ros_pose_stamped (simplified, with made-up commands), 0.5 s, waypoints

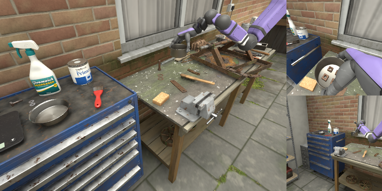R 518 -357 299, 54 7 -84, 13 -99 0, 93, tips 15 -12 121, 22 103 119, 4 97 123, -12 94 120, -28 94 102. Base. Camera 1258 175 601, -51 -62 -59, -75 66 -4
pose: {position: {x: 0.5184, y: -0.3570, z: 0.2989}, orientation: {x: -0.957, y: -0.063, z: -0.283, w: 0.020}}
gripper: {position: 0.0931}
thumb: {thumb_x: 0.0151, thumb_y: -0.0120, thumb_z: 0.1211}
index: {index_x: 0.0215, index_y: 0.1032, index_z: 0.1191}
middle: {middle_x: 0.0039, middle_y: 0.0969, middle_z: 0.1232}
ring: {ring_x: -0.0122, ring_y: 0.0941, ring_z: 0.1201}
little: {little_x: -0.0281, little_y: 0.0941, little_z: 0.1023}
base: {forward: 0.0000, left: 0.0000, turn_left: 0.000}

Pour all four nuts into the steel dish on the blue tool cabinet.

pose: {position: {x: 0.5190, y: -0.3572, z: 0.2994}, orientation: {x: -0.957, y: -0.063, z: -0.283, w: 0.020}}
gripper: {position: 0.0820}
thumb: {thumb_x: 0.0151, thumb_y: 0.0120, thumb_z: 0.1231}
index: {index_x: 0.0195, index_y: 0.0822, index_z: 0.1231}
middle: {middle_x: 0.0049, middle_y: 0.0879, middle_z: 0.1242}
ring: {ring_x: -0.0117, ring_y: 0.0930, ring_z: 0.1202}
little: {little_x: -0.0281, little_y: 0.0942, little_z: 0.1027}
base: {forward: 0.1591, left: -0.0009, turn_left: 0.000}
